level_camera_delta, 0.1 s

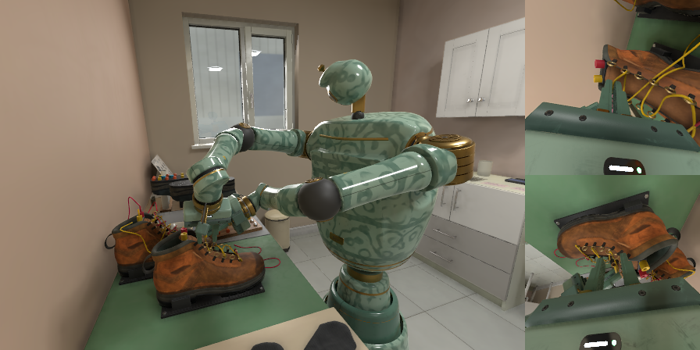R -160 304 592, -18 90 39, -95 -5 -31, 28. L -176 320 665, -85 37 -38, 36 93 9, 4. Base. Camera 1280, -1 22 97, 100 3 0

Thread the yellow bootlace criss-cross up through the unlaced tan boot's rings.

R489493495500500500503 L491499493501495501496 B500500500
